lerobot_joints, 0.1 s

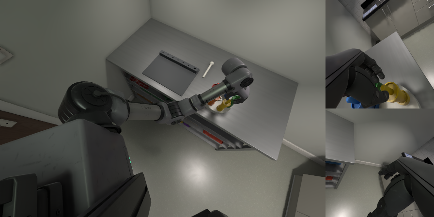R joints -9 120 130 72 -39 61, 486 -386 1225, 0 0 -100, 100 0 0, 96, tips 15 -12 123, 26 105 124, 5 106 125, -16 106 122, -40 102 103. L joints 41 -5 83 19 -94 -35, 643 166 1042, 2 1 -100, -72 69 0, 25, tips 15 -26 124, 22 -67 125, 5 -66 125, -11 -40 65, -27 -38 59. Torso joints 766. Base. Head 69 69. Camera 180 52 1613, 13 34 -93, 93 -36 0
{"right_j1.pos": -9.1, "right_j2.pos": 120.1, "right_j3.pos": 129.6, "right_j4.pos": 72.3, "right_j5.pos": -39.0, "right_j6.pos": 61.1, "right_grip.pos": 100, "right_thumb_x.pos": 15.0, "right_thumb_y.pos": -12.1, "right_thumb_z.pos": 123.1, "right_index_x.pos": 25.9, "right_index_y.pos": 105.4, "right_index_z.pos": 124.4, "right_middle_x.pos": 5.0, "right_middle_y.pos": 106.3, "right_middle_z.pos": 125.3, "right_ring_x.pos": -16.1, "right_ring_y.pos": 106.2, "right_ring_z.pos": 121.7, "right_little_x.pos": -39.7, "right_little_y.pos": 102.0, "right_little_z.pos": 103.2, "left_j1.pos": 40.9, "left_j2.pos": -4.7, "left_j3.pos": 83.3, "left_j4.pos": 19.3, "left_j5.pos": -94.2, "left_j6.pos": -35.4, "left_grip.pos": 26, "left_thumb_x.pos": 14.6, "left_thumb_y.pos": -26.3, "left_thumb_z.pos": 124.4, "left_index_x.pos": 22.2, "left_index_y.pos": -66.8, "left_index_z.pos": 125.0, "left_middle_x.pos": 5.0, "left_middle_y.pos": -66.4, "left_middle_z.pos": 125.0, "left_ring_x.pos": -11.3, "left_ring_y.pos": -40.4, "left_ring_z.pos": 65.2, "left_little_x.pos": -27.1, "left_little_y.pos": -37.9, "left_little_z.pos": 59.2, "t1.pos": 766.0, "forward.pos": 0.0, "left.pos": 0.0, "turn_left.pos": 0.0, "pan.pos": 68.7, "tilt.pos": 68.7}

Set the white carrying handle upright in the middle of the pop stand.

{"right_j1.pos": -9.0, "right_j2.pos": 119.9, "right_j3.pos": 129.6, "right_j4.pos": 72.3, "right_j5.pos": -39.2, "right_j6.pos": 61.0, "right_grip.pos": 100, "right_thumb_x.pos": 15.0, "right_thumb_y.pos": -12.0, "right_thumb_z.pos": 123.1, "right_index_x.pos": 25.9, "right_index_y.pos": 105.4, "right_index_z.pos": 124.4, "right_middle_x.pos": 5.0, "right_middle_y.pos": 106.3, "right_middle_z.pos": 125.3, "right_ring_x.pos": -16.1, "right_ring_y.pos": 106.2, "right_ring_z.pos": 121.8, "right_little_x.pos": -39.7, "right_little_y.pos": 102.0, "right_little_z.pos": 103.2, "left_j1.pos": 43.0, "left_j2.pos": -4.8, "left_j3.pos": 84.9, "left_j4.pos": 19.4, "left_j5.pos": -97.6, "left_j6.pos": -34.1, "left_grip.pos": 26, "left_thumb_x.pos": 14.7, "left_thumb_y.pos": -26.4, "left_thumb_z.pos": 124.4, "left_index_x.pos": 22.3, "left_index_y.pos": -66.9, "left_index_z.pos": 125.0, "left_middle_x.pos": 5.0, "left_middle_y.pos": -66.4, "left_middle_z.pos": 125.0, "left_ring_x.pos": -11.5, "left_ring_y.pos": -40.3, "left_ring_z.pos": 65.4, "left_little_x.pos": -27.2, "left_little_y.pos": -37.9, "left_little_z.pos": 59.3, "t1.pos": 765.9, "forward.pos": 0.1, "left.pos": -0.2, "turn_left.pos": 0.0, "pan.pos": 68.7, "tilt.pos": 68.7}
